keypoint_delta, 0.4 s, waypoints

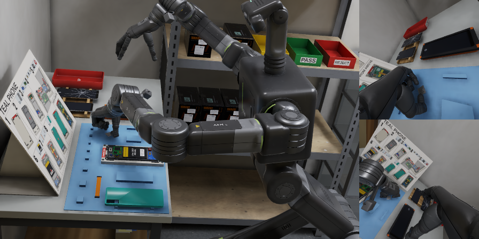R -77 633 1550, 0 100 0, -99 0 -11, 96, tips 15 -12 123, 21 106 124, 4 106 125, -13 107 122, -28 104 102. L -152 881 1445, 0 100 0, 65 0 -76, 15, tips 17 -26 106, 18 -68 108, 6 -44 74, -10 -40 66, -21 -39 60. Base. Camera 886, 5 48 87, 99 -11 0

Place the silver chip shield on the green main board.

R500500500500500500500500500 L501509500501500496496500504t500500500i500500500m500500500r500500500l501500500 B499500500
